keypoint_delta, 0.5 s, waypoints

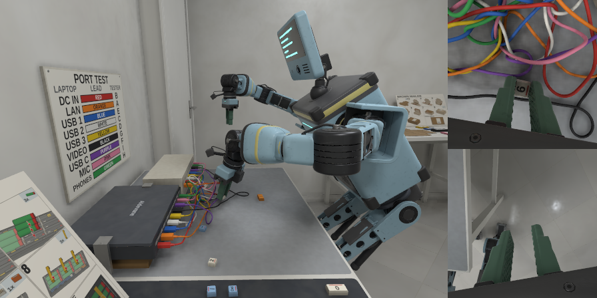R 23 191 1309, -3 100 -1, -33 0 94, 23. L -15 367 802, -29 94 18, 54 1 84, 18. Base. Camera 398, -1 25 97, 100 3 0

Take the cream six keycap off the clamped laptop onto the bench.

R500500500 L499517501505500508494500491 B500500500
